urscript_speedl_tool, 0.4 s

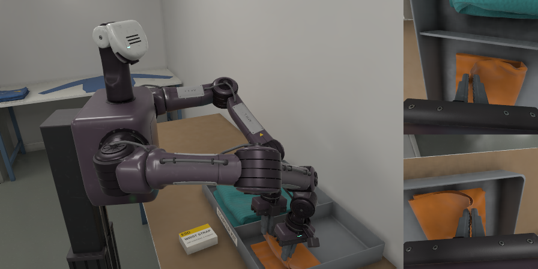R 224 761 768, -17 98 6, -94 -14 -31, 3. L 184 760 888, -10 99 -14, 94 14 32, 8. Base. Camera 1645, -2 40 92, 100 5 0

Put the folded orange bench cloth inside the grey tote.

speedl(in_tool([0.002, 0.005, 0.008, -0.02, 0.01, 0.00]), a=5) # right
rq_move(242) # right
speedl(in_tool([0.000, -0.003, 0.010, 0.03, 0.01, 0.00]), a=5) # left
rq_move(241) # left
set_base([0.000, 0.000, 0.000])
